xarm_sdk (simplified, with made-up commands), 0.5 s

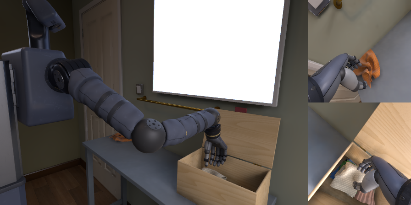R 487 -551 132, -25 2 -97, 96 -8 -25, 39, tips 15 20 124, 21 73 125, 4 74 126, -13 75 122, -28 76 109. L 579 241 153, 6 -2 -100, -94 34 -7, 51, tips 15 -13 125, 21 -80 125, 4 -80 125, -13 -81 121, -28 -82 109. Camera -224 -815 506, 77 62 -15, 63 -77 1
right.set_servo_cartesian([486.5, -551.5, 132.1, -165.2, 0.1, 85.3])
right.set_gripper_position(345)
right.move_thumb(15.1, 19.6, 124.4)
right.move_index(21.3, 73.4, 125.3)
right.move_middle(3.7, 73.7, 125.5)
right.move_ring(-12.8, 74.7, 122.0)
right.move_little(-27.5, 76.1, 109.4)
left.set_servo_cartesian([579.4, 240.7, 153.1, -176.1, 0.1, -110.0])
left.set_gripper_position(456)
left.move_thumb(14.6, -13.4, 124.6)
left.move_index(21.2, -79.9, 125.4)
left.move_middle(3.6, -79.8, 125.4)
left.move_ring(-12.8, -80.9, 121.5)
left.move_little(-28.0, -82.4, 109.3)

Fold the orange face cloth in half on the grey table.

right.set_servo_cartesian([481.4, -547.0, 132.4, -164.5, 0.3, 84.8])
right.set_gripper_position(274)
right.move_thumb(15.1, 24.0, 124.4)
right.move_index(21.3, 72.3, 125.3)
right.move_middle(3.7, 72.6, 125.5)
right.move_ring(-12.8, 72.7, 122.0)
right.move_little(-27.5, 74.1, 109.4)
left.set_servo_cartesian([579.4, 240.9, 153.1, -176.1, 0.1, -110.0])
left.set_gripper_position(458)
left.move_thumb(14.7, -13.9, 124.6)
left.move_index(21.2, -80.1, 125.5)
left.move_middle(3.7, -79.1, 125.4)
left.move_ring(-12.7, -80.7, 121.5)
left.move_little(-27.8, -81.5, 109.3)
